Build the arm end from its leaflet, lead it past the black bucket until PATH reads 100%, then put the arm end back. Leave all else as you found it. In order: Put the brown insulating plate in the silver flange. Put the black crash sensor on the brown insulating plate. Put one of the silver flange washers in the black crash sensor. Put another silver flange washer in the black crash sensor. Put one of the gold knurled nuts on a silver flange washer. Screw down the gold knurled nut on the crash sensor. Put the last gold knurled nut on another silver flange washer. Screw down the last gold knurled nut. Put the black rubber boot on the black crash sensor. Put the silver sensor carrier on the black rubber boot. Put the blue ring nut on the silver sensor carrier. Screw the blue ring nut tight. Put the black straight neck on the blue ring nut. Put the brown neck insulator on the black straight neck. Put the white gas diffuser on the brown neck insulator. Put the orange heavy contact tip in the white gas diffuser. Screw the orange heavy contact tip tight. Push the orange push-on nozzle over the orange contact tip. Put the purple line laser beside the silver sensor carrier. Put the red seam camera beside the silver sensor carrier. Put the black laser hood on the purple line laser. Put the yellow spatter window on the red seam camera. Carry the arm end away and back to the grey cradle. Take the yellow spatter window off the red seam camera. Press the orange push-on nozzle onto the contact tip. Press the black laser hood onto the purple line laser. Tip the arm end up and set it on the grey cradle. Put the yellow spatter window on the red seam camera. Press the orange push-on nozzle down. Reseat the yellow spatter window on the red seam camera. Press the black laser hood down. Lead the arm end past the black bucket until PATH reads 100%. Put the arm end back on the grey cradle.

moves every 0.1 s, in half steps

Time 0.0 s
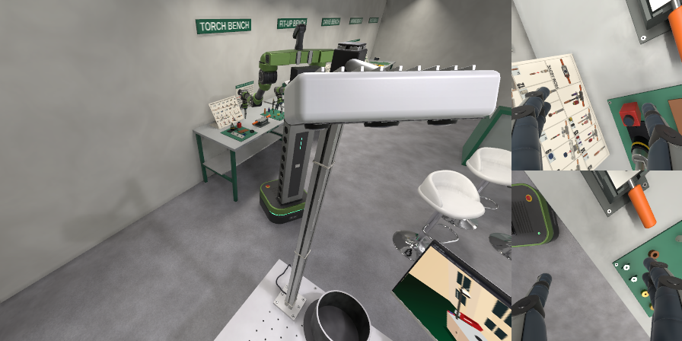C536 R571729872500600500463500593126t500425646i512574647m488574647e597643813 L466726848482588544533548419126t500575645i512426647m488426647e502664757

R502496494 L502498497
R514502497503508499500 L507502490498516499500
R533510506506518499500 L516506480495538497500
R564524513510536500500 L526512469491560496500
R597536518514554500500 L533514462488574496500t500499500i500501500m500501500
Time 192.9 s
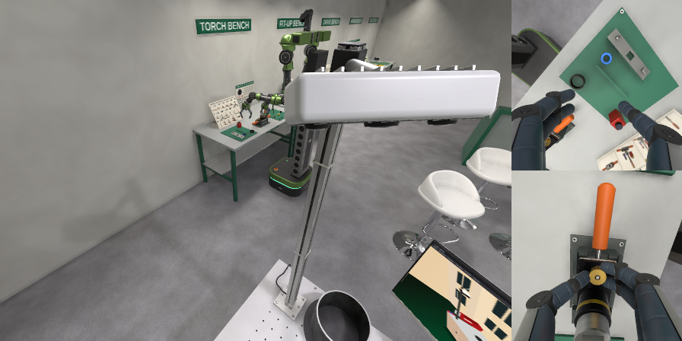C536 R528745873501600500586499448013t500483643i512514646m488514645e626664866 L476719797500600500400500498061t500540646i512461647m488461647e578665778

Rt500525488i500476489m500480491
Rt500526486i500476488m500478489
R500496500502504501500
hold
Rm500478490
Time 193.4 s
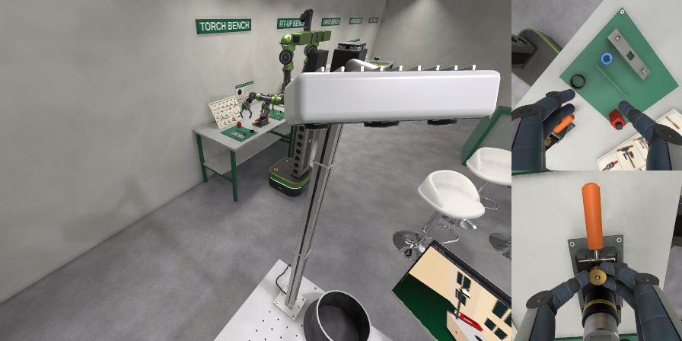C536 R528745873500600500578500437013t500484643i512513646m488514645e624664865 L476719797500600500400500498061t500540646i512461647m488461647e578665778

hold
R501496498500514500500
R503496499500540500500
R503498499500568500500
R503498499500584500500
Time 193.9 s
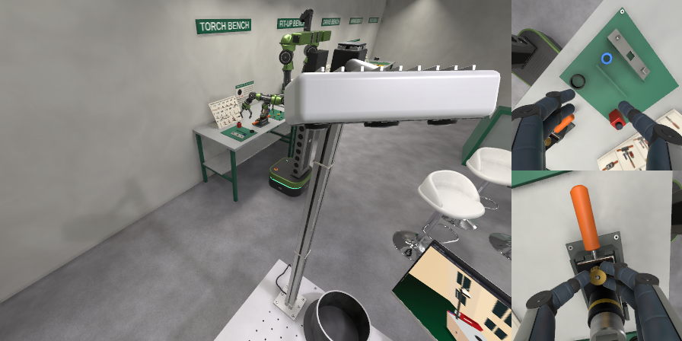C536 R528745873501600500564499423013t500483643i512513646m488514645e622664865 L476719797500600500400500498061t500540646i512461647m488461647e578665778

R503496499502580501500
R503496499502556501500
R503496499502532501500
hold
hold
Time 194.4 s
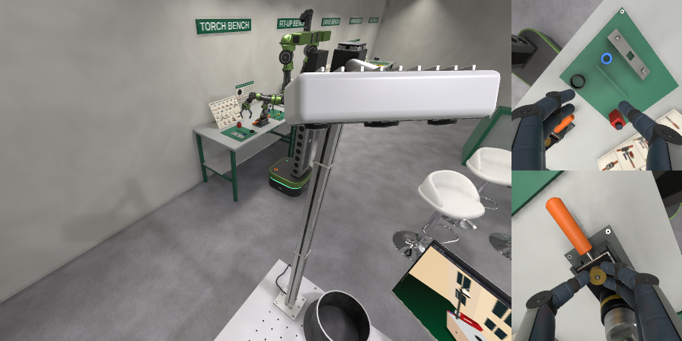C536 R528745873500600500539500408013t500483643i512513646m488514645e617663864 L476719797500600500400500498061t500540646i512461647m488461647e578665778

hold
hold
Rt500515494i500486495m500487495
Rt500501500i500499500m500499500
Rt500499500i500501500m500501500
Rt500498500i500502500m500502500
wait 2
Ri500500499
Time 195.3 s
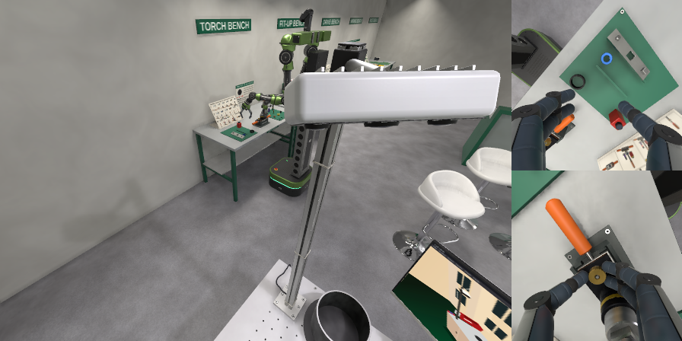C536 R528745873500600500538500408019t500480644i512516646m488517646e617663864 L476719797500600500400500498061t500540646i512461647m488461647e578665778

Rt500500499i500500499
R503500499500484500500
R503500499500448500500
R501500498500414500500
R503500499500388500500
R500498500500380500500t500501500
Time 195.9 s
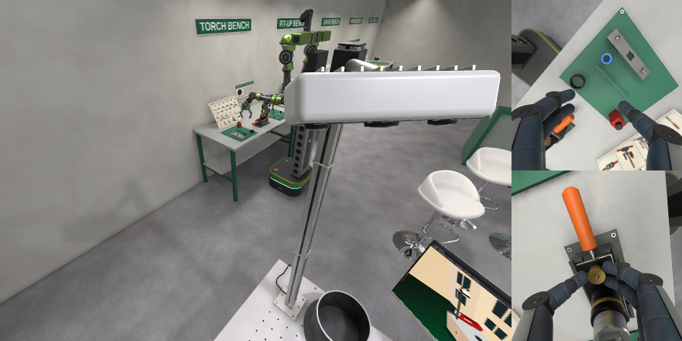C536 R528745873501600500567499426020t500480643i512516646m488517646e622664865 L476719797500600500400500498061t500540646i512461647m488461647e578665778

R502498501499380502500
R500496500501392503500t500495503i500497501m500497501
R499496502501424506500
Rt500495502i500497501m500496501
Rt500501500i500499500m500499500
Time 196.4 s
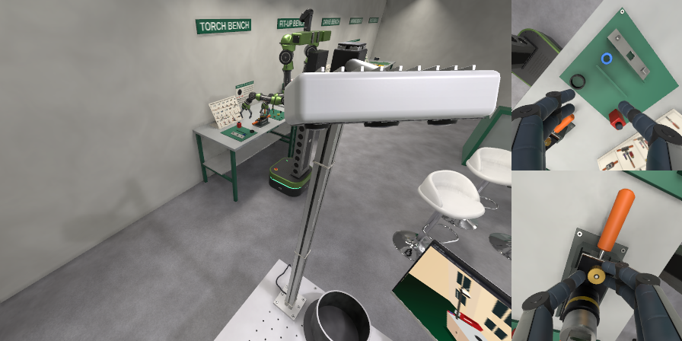C536 R528745873501600500598500480023t500475646i512516647m488515647e628665866 L476719797500600500400500498061t500540646i512461647m488461647e578665778

R500498500499504502500t500515495i500489495m500490496
R500498500500532500500t500527488i500479490m500481490
R502498501500560500500t500530484i500474487m500476487
R502498501500580500500t500526486i500476488m500478489
R502496501502582501500t500526487i500476488m500477489
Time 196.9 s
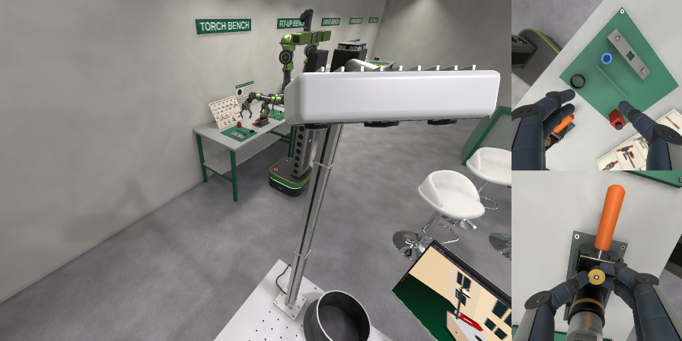C536 R528746873501600500592499460013t500482643i512512646m488512645e627665866 L476719797500600500400500498061t500540646i512461647m488461647e578665778

R501496503501562503500
R499496502i500477489
hold
Rm500475487
hold
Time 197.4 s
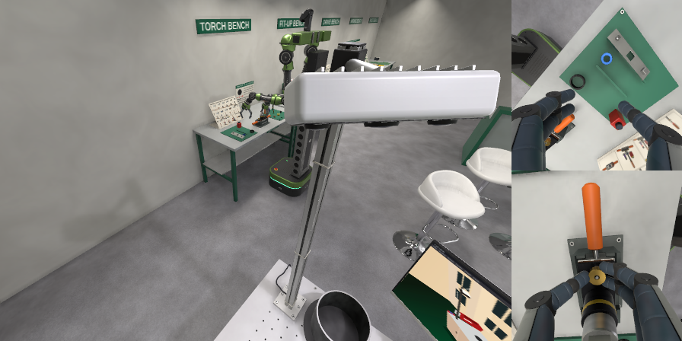C536 R528745873500600500578500438013t500482643i512512646m488513646e625664865 L476719797500600500400500498061t500540646i512461647m488461647e578665778

hold
R500498500500530500500
R502498501500558500500
R502498501500582500500
R501496498502586501500i500480490m500472486
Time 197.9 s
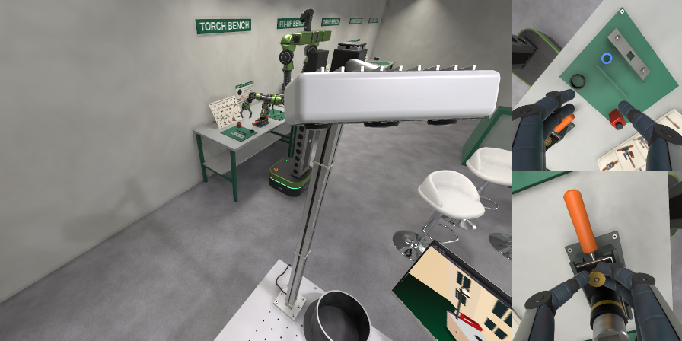C536 R529745873500600499559499419012t500483643i512508645m488515646e622664865 L476719797500600500400500498061t500540646i512461647m488461647e578665778

R499496497502566501500i500483491
hold
R497496498502520501500i500486493m500471485
hold
Ri500489494m500470484
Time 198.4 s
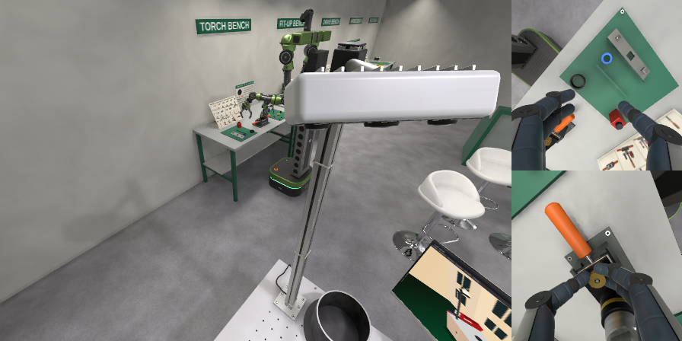C536 R529745873500600500538500408010t500483643i512504644m488515646e618663864 L476719797500600500400500498061t500540646i512461647m488461647e578665778

hold
Rt500520491i500493496m500476489
Rt500507498i500497499m500491497
Rt500499500i500501500m500501500
Rt500498500i500502500m500502500
Rt500497500i500503500m500502500
Rt500496500i500503500m500503500
Rt500491501i500517501m500508500
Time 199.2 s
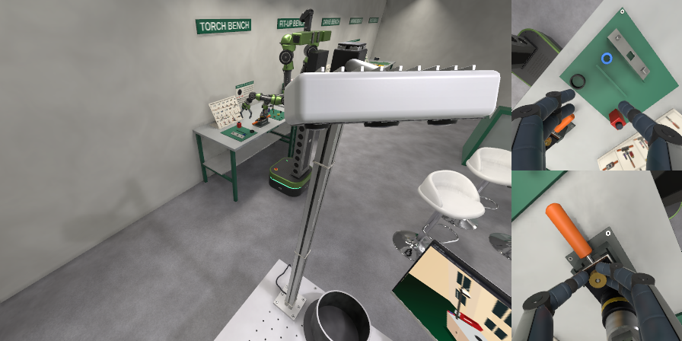C536 R529745874500600501538501407017t500479643i512508644m488519647e617663864 L476719797500600500400500498061t500540646i512461647m488461647e578665778

Rt500493502i500521502m500508500
Rt500497502i500524502m500508500
Ri500512501m500502500
Ri500501501m500499500
Ri500496500
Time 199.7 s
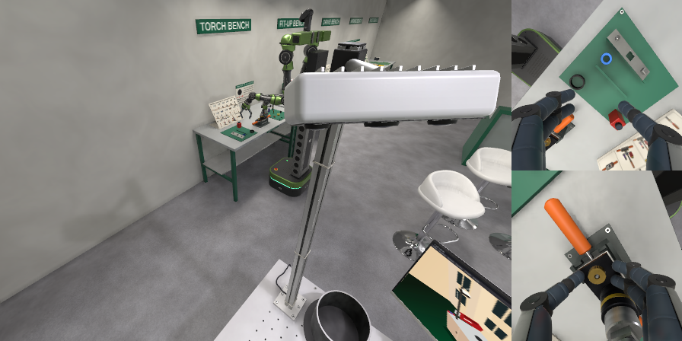C536 R528745873500600501538501408037t500474645i512530647m488527647e617663864 L476719797500600500400500498061t500540646i512461647m488461647e578665778

R506494502
R509468508
R514442519
R531432551
R550442583
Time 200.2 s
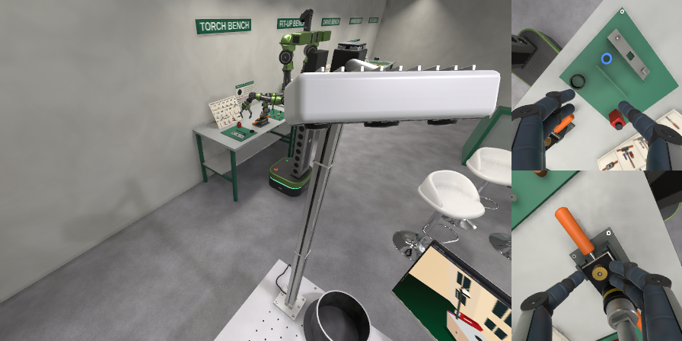C536 R529739875500600500538501408034t500474645i512526646m488525647e621664865 L476719797500600500400500498061t500540646i512461647m488461647e578665778

R568464613
R576484626
R579498632
R579508632
R579510632
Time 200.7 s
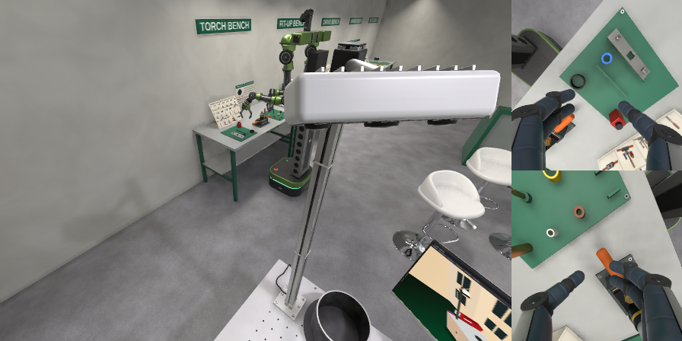C536 R543735898500600500538500408034t500474645i512526646m488525647e633665867 L476719797500600500400500498061t500540646i512461647m488461647e578665778

R579512632
R579512632
R579512632
R580514634
R580514634
